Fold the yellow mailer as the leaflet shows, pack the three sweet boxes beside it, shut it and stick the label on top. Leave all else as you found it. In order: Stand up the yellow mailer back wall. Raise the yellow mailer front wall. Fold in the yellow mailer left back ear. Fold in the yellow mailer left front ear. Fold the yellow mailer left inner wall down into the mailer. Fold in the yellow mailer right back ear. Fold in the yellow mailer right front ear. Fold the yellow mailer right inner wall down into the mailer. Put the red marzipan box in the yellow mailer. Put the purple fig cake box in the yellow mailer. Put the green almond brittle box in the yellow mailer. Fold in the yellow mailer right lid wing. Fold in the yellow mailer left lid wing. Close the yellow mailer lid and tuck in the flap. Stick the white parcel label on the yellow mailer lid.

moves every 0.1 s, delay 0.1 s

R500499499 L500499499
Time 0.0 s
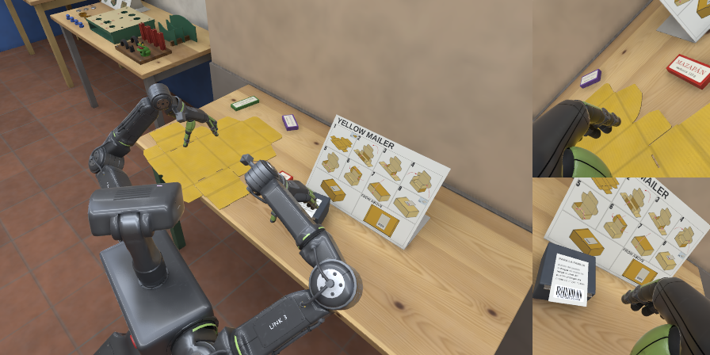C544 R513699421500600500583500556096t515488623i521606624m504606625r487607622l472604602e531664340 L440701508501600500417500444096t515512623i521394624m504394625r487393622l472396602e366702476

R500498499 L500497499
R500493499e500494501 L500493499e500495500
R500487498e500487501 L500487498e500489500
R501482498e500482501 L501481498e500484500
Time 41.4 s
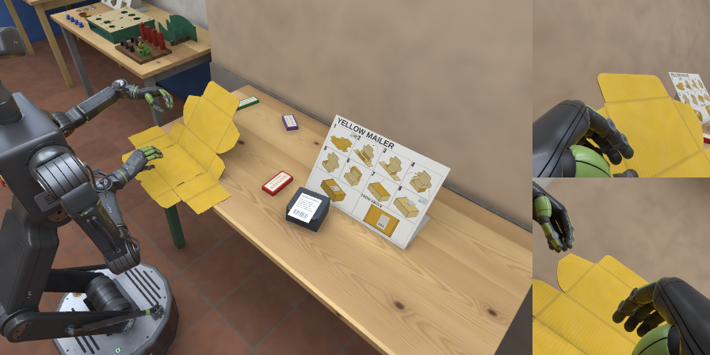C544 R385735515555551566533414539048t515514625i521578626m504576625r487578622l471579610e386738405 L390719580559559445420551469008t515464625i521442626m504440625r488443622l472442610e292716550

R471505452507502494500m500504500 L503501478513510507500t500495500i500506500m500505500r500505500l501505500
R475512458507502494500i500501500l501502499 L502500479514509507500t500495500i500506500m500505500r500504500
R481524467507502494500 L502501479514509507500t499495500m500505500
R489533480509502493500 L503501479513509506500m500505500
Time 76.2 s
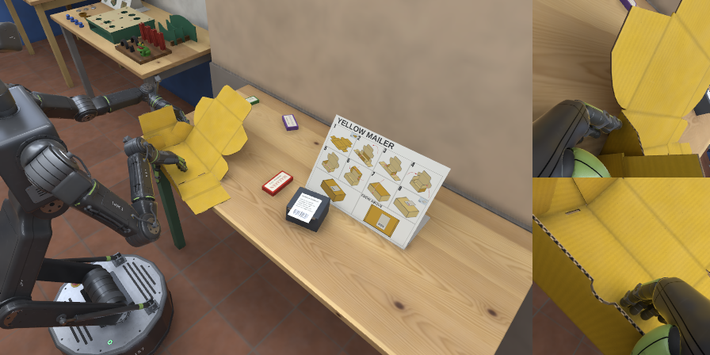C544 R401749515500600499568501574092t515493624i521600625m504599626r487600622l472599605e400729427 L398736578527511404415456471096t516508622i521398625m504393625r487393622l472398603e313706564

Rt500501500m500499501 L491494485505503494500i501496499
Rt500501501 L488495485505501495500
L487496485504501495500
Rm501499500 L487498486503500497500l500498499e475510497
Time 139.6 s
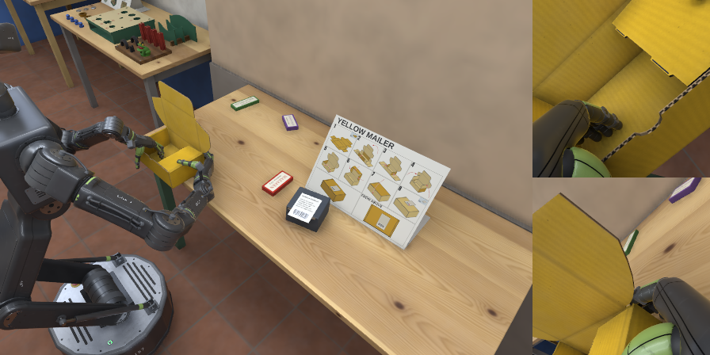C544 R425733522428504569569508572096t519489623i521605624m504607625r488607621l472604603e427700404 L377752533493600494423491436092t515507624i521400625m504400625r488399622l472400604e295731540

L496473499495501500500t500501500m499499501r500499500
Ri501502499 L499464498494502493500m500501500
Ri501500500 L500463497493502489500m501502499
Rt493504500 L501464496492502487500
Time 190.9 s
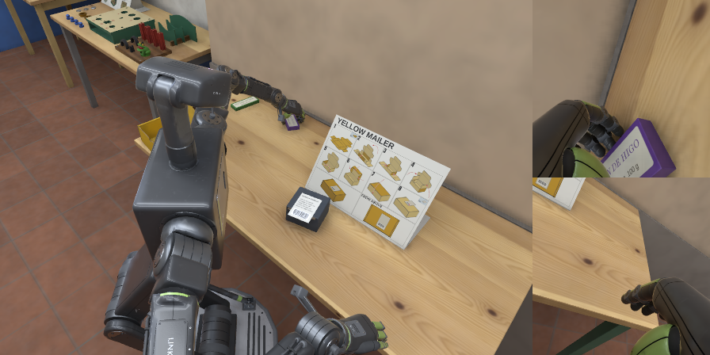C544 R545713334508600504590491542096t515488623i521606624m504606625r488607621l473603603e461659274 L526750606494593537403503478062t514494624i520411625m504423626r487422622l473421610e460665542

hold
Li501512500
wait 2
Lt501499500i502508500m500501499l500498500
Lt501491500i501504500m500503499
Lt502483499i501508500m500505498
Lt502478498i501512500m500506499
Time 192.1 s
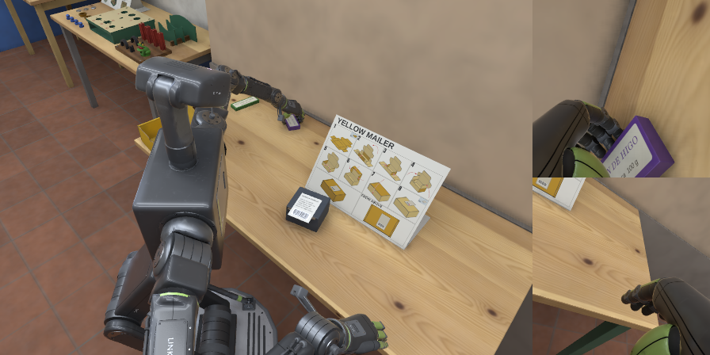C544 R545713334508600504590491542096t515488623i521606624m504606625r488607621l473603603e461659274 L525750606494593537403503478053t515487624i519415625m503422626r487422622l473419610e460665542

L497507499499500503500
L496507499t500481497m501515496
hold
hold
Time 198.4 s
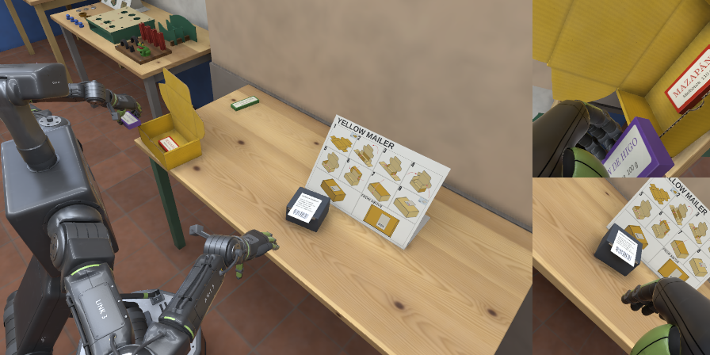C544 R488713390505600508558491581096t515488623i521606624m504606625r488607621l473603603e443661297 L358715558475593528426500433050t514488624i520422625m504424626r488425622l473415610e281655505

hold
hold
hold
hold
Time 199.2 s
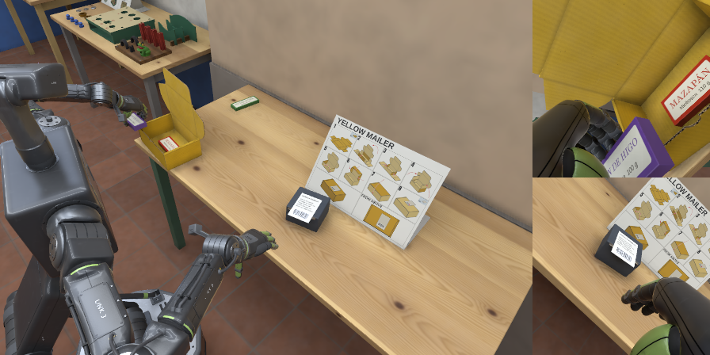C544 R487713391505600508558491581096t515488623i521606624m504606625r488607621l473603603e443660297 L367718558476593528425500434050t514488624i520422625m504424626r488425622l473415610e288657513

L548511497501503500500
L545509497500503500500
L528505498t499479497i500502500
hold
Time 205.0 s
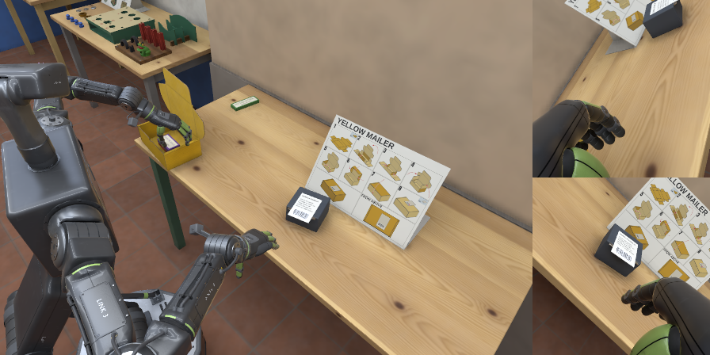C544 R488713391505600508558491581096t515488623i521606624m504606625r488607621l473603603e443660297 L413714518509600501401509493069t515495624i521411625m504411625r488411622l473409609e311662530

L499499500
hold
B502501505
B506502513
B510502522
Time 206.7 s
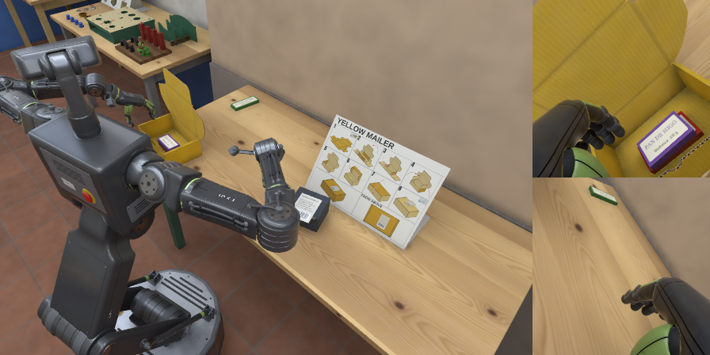C544 R497713483501600509511491599096t515488623i521606624m504606625r488607621l473603603e505660380 L370714556507600505417509444069t515495624i521411625m504411625r488411622l473409609e275662517

B535511578
B533510575
B532510572
B530510568
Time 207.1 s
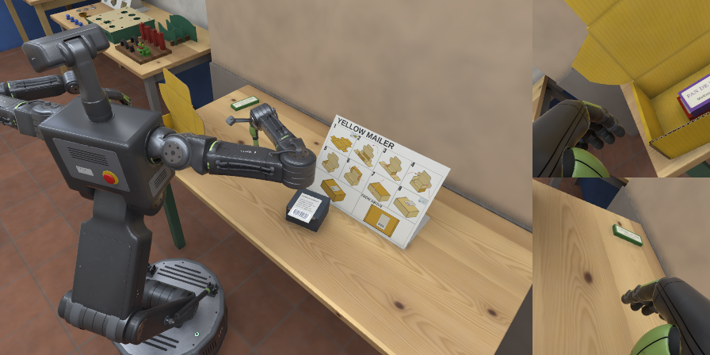C544 R485713526498600509487491599096t515488623i521606624m504606625r488607621l473603603e518660427 L344714566506600506433508426069t515495624i521411625m504411625r488411622l473409609e261662505

B528509562
B524507555
B521506547
B518505540
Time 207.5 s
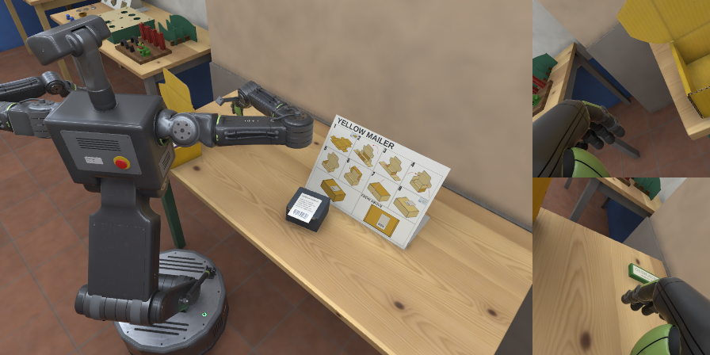C544 R469713557497600508468491594096t515488623i521606624m504606625r488607621l473603603e519660466 L322715570504600507449508415069t515495624i521411625m504411625r488411622l473409609e253662493

B514504531
B510503523
B506502514
hold
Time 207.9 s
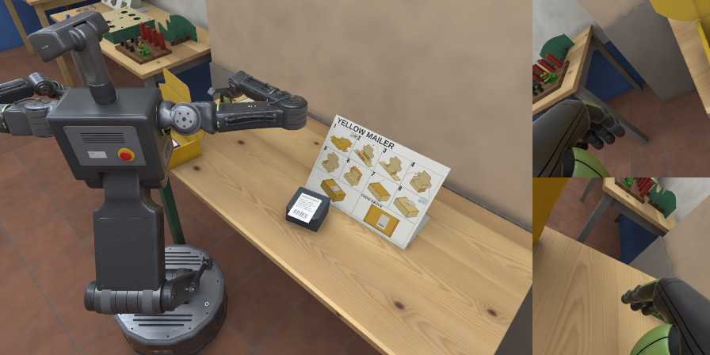C544 R457713572496600508458491590096t515488623i521606624m504606625r488607621l473603603e517660488 L310714569504600508458509410069t515495624i521411625m504411625r488411622l473409609e249662485

hold
B500500500
R501499500
R504499503501501499500
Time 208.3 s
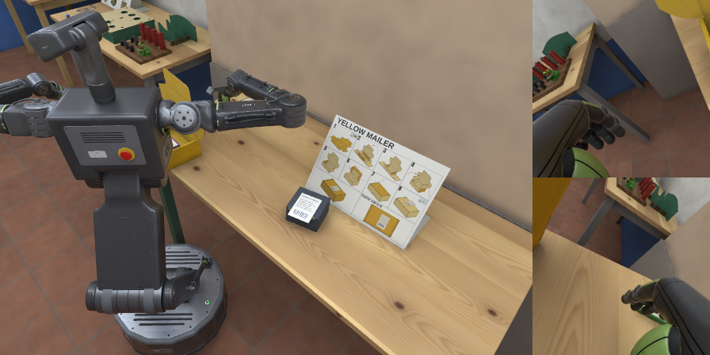C544 R456713572496600508458491590096t515488623i521606624m504606625r488607621l473603603e517660488 L310714568504600508458509410069t515495624i521411625m504411625r488411622l473409609e249662486

R511498507502502499500
R519497511503503499500
R526497514504505498500
R532497516505506497500
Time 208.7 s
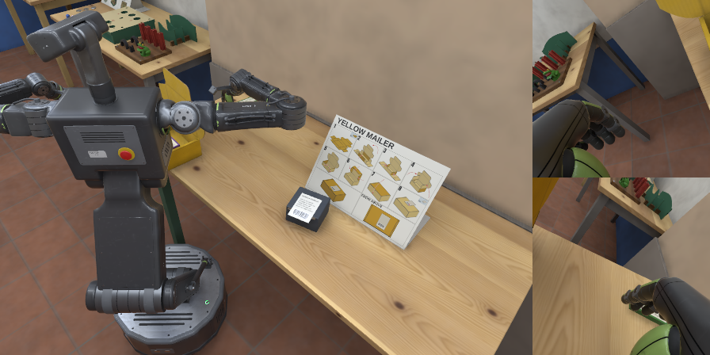C544 R461713575497599511460489591096t515488623i521606624m504606625r488607621l473603603e517662487 L309714569504600508458509410069t515495624i521411625m504411625r488411622l473409609e249662486

R537498518506507496500e499521492
R541500519506508496500e498528493
R543502519506508497500e496530496
R543507519505507496500e495531498
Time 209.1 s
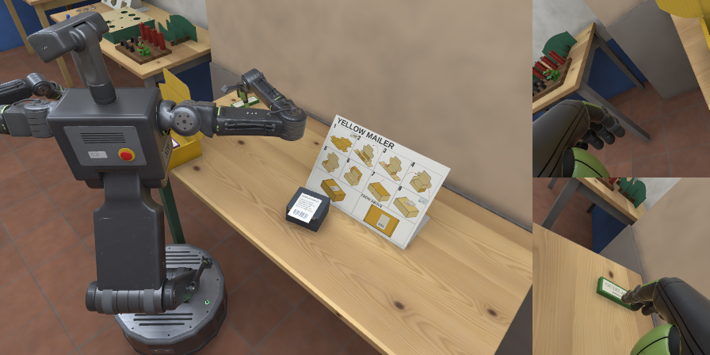C544 R477712583504598519469483594096t515488623i521606624m504606625r488607621l473603603e517671484 L309714569504600508458509410069t515495624i521411625m504411625r488411622l473409609e249662486

R542512518503507496500e493534503
R537515519502506497500e490535509
R530519520501505497500e487537514
R522522523500503497500e485535520
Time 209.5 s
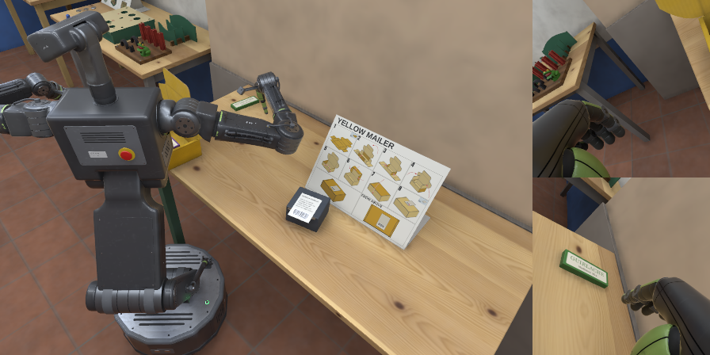C544 R496717592510597523478480595096t515488623i521606624m504606625r488607621l473603603e513685485 L310714569503600508458509410069t515495624i521411625m504411625r488411622l473409609e249662486

R513525525500500497500e483533525
R504524528499498497500e480529530
R494523531498496496500e478525535
R486519533497494495500e477518538
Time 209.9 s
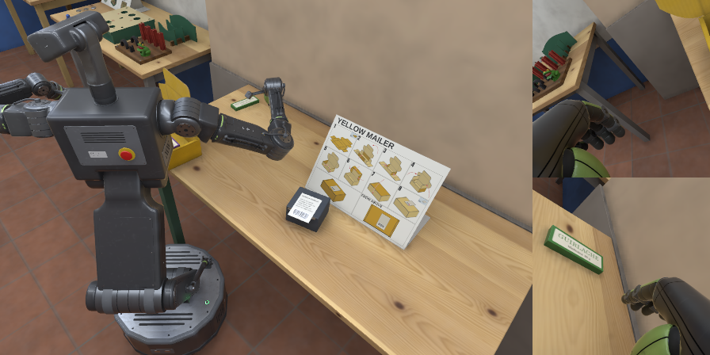C544 R502728603514597522478482596096t515488623i521606624m504606625r488607621l473603603e506700496 L310714569503600508458509410069t515495624i521411625m504411625r488411622l473409609e249662486

R479516534497493495500e475514539
R474510534498491495500e475508539
R470505532498490494500e476504537
R469500531498490493500e476499536
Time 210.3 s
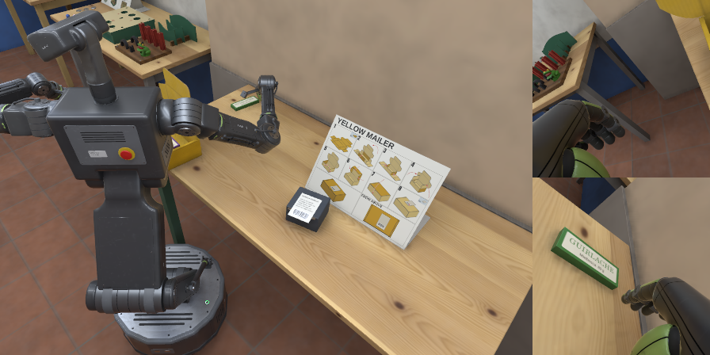C544 R494736619519596519466488593096t515488623i521606624m504606625r488607621l473603603e495706514 L309714569503600508458509409069t515495624i521411625m504411625r488411622l473409609e249662486

R470496528499490493500e478496532
R472493525499491494500e479494529
R476492520499492494500
R479491516500493495500
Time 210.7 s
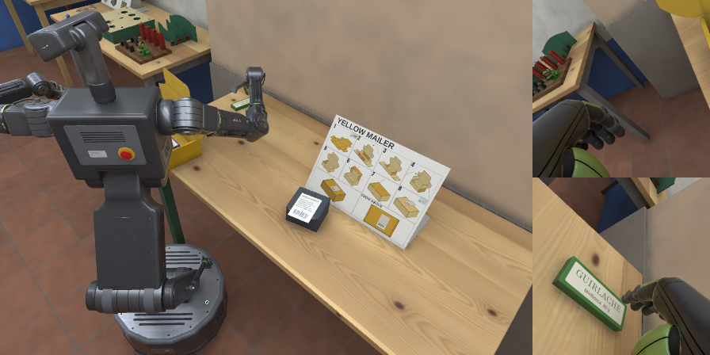C544 R481735632526595519452496587096t515488623i521606624m504606625r488607621l473603603e485704529 L309714569504600508458508409069t515495624i521411625m504411625r488411622l473409609e249662485

R484492512500494496500
R489494508500496497500
R494496504500498498500
hold
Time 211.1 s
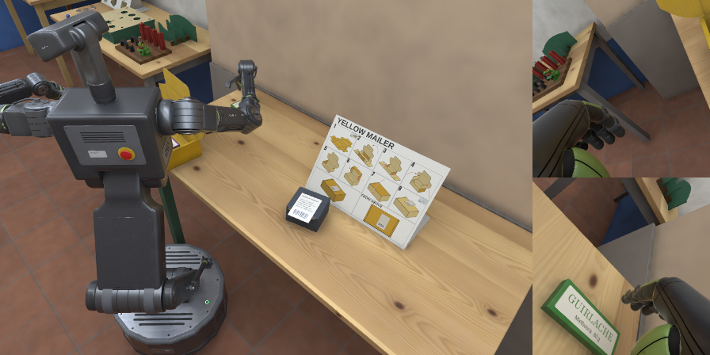C544 R473732638530593521444500583096t515488623i521606624m504606625r488607621l473603603e480701536 L309714569504600508458509410069t515495624i521411625m504411625r488411622l473409609e249662485

hold
R501499499
hold
R500500500t500505501i500495501m500493500r500493500l500495503
R496509505t500511501i500489501m500487500r500487500l500490505
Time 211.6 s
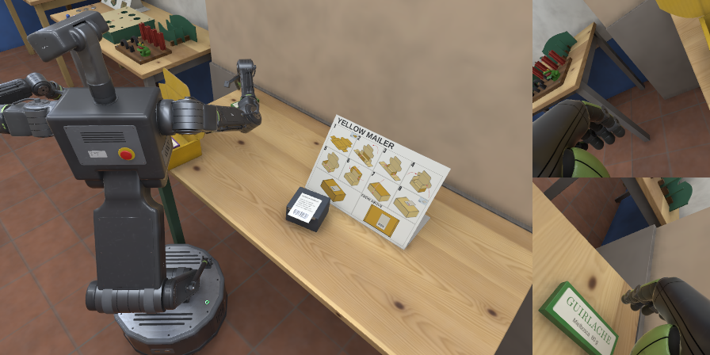C544 R473732638531593521443500582096t515488623i521606624m504606625r488607621l473603603e480701536 L309714569504600508458509410069t515495624i521411625m504411625r488411622l473409609e249662485

R493518511t500513501i500487501m500488500r500487500
R492522514t500505501i500498500m499500500r500494500l500497501
R493522513501500500500t500511501i500495500m500499500r500496500l500499501
R495524507t500504500i500498500m500498500
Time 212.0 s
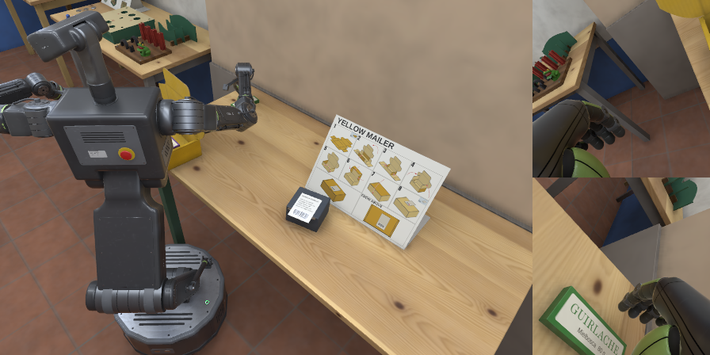C544 R470738643531593521443501582079t515500625i521594626m504595625r488594621l473594608e475701540 L309714569504600508458509409069t515495624i521411625m504411625r488411622l473409609e249662485

R498525502t500511500i500493500m500494500
R500519500t501515499i500492500m500493500
R500511499t500496499i500501500m500498500
R500504499i500503500
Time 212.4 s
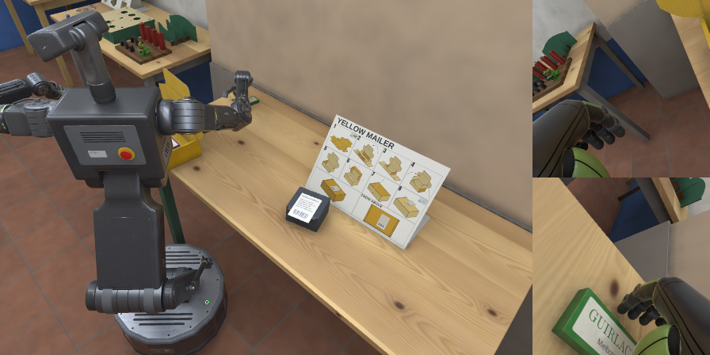C544 R469749645531593521443500582060t515514625i521587626m504590625r488592621l473593608e470703541 L309714569504600508458509410069t515495624i521411625m504411625r488411622l473409609e249662485

Rm500502500
Ri500503500
Rt500507500i500496500m500494500r500493500l500492502
Rt500514500i500490499m500488500r500487500l500483502
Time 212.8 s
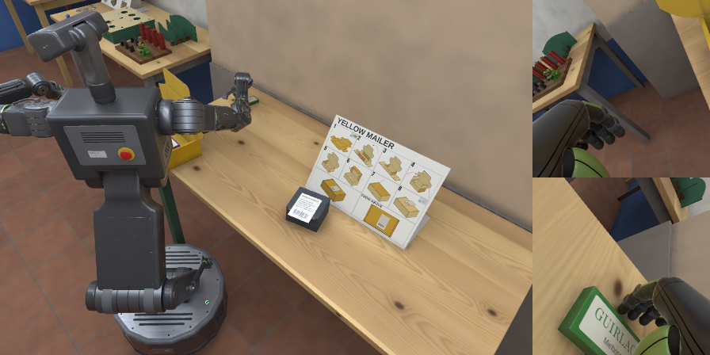C544 R468750645531593522443500582073t515503624i521590626m504591625r488592621l473593608e470703541 L309714569504600508458509410069t515495624i521411625m504411625r488411622l473409609e249662485

Rm500488500r500487500
Rt500512500i501488500m500488500r500488500l500490500
Rt500499500i501499500m500501500r500497500l500500499
Rt500506499i500497500m500499499r500498500l500501500
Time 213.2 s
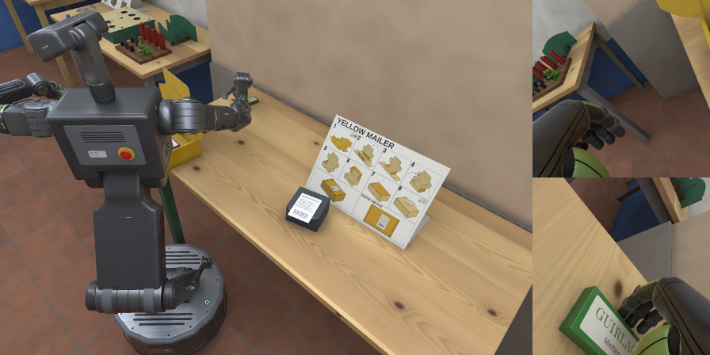C544 R468750645531593522443499582049t515516624i520581625m504579625r488577621l473577610e470703541 L309714569504600508458509409069t515495624i521411625m504411625r488411622l473409609e249662485

Rt501514498i500494500m500497499
Rt501520496i500489499m500493499r500498500l500499500
Rt501517497
Rt501517497i500487499m500491499r499497500l500497500
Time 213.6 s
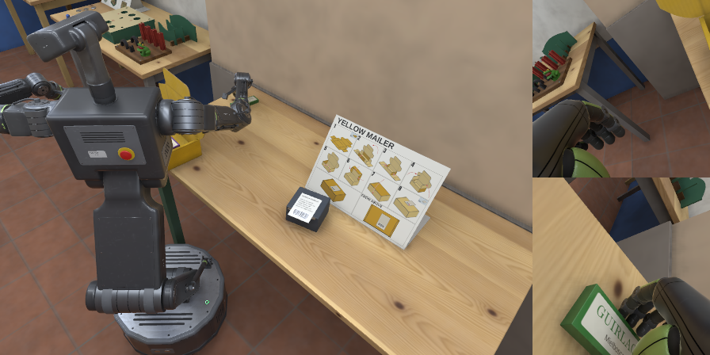C544 R468750645531593522443499582045t516520624i520580625m504580625r488575621l473577609e470703541 L309714569504600508458509409069t515495624i521411625m504411625r488411622l473409609e249662485

hold
Rm500491498r500498500
Rt500518496i500488498r500498500
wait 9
R502478499500501500500
R502456498500502500500t499518496r501497499
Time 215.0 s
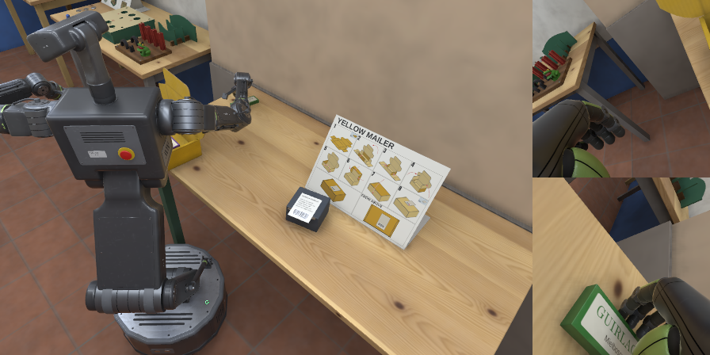C544 R468750645531593522443500582045t515519624i520579625m504578625r487573622l473575609e470703541 L309714569504600508458509410069t515495624i521411625m504411625r488411622l473409609e249662485

R501446493501503500500
R501450484500503500500
R502460471500503500500
R504471460500502500500
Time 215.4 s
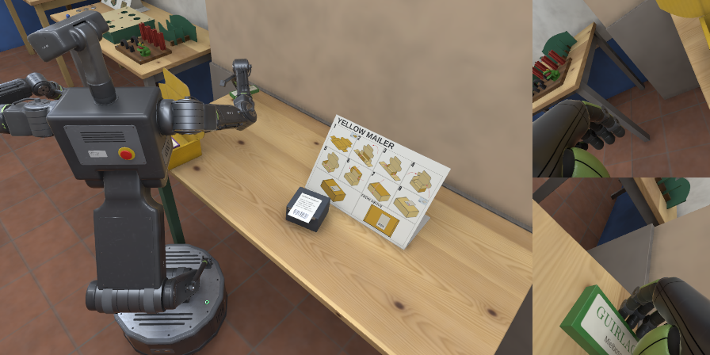C544 R469730642532593521446500584045t515518624i521578625m504578625r488573621l473575609e476700539 L309714569504600508458509410069t515495624i521411625m504411625r488411622l473409609e249662485

R505481452500502500500
R505487449500503500500
R505490448499503500500
R505490449499503501500
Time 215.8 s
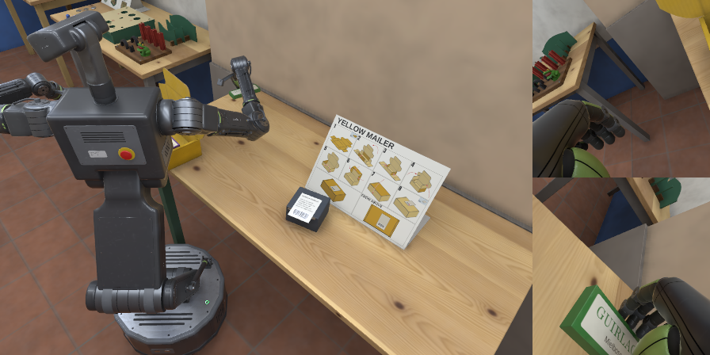C544 R471721622533592520450499586045t515518624i521578625m504578625r488573621l473575609e488704526 L309714569504600508458509410069t515495624i521411625m504411625r488411622l473409609e249662485

R504490449499503501500
R504490449499502500500
R504491449499502500500
R505490448500503500500
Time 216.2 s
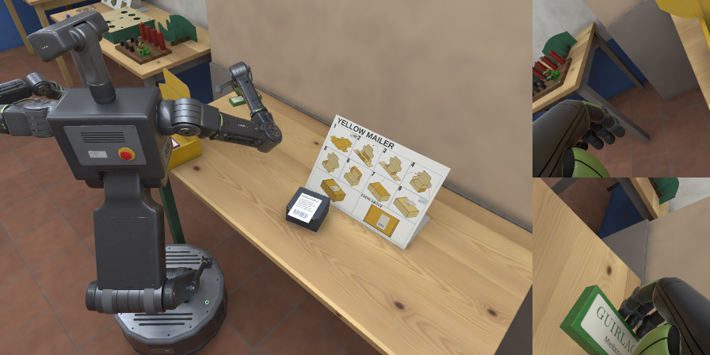C544 R473717600533593518453499588045t515518624i521578625m504578625r488573621l473575609e499703509 L309714569504600508458509410069t515495624i521411625m504411625r488411622l473409609e249662485

R505490448500503500500e519487457
R504491452499502500500
R502494470i500490499r500498500
R501497490
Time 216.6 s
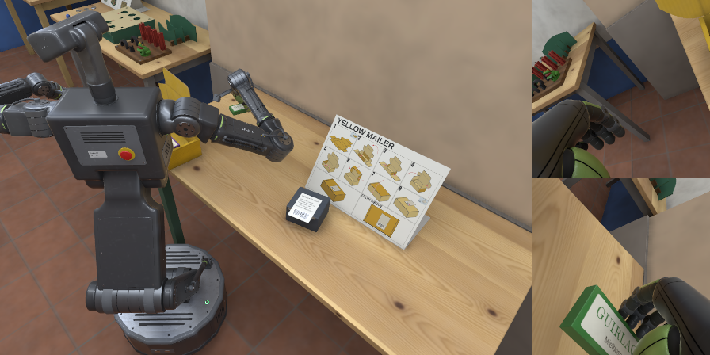C544 R475714578534592517457499590045t515518624i521578625m504578625r488573621l473575609e508698491 L309714569504600508458509410069t515495624i521411625m504411625r488411622l473409609e249662486

hold
hold
hold
R500499499
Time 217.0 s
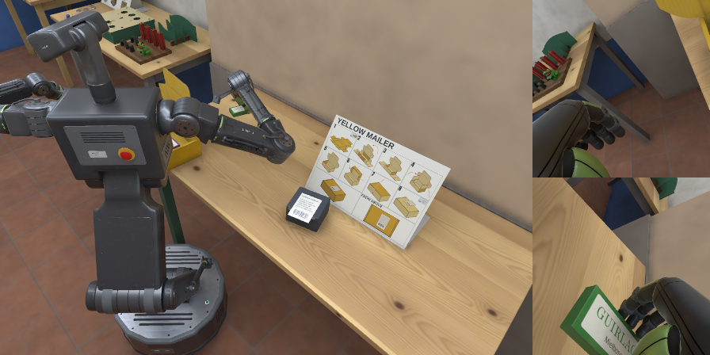C544 R475713576534593516457500590045t515518624i521578625m504578625r488573622l473575609e508698489 L309714569504600508458509409069t515495624i521411625m504411625r488411622l473409609e249662486

R500499498
R501499498
hold
hold
